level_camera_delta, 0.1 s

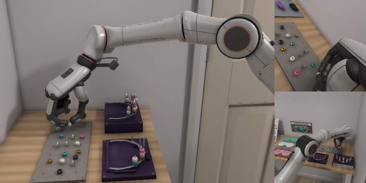R -215 413 775, -1 100 0, -84 -1 -54, 0, tips 25 52 155, 26 80 157, 9 62 97, -14 57 86, -30 57 78. Base. Camera 440, 0 36 93, 100 -1 0

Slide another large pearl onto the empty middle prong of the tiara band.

R535476481t501506497i501494497m500500496r500501496l500501497 B500500500
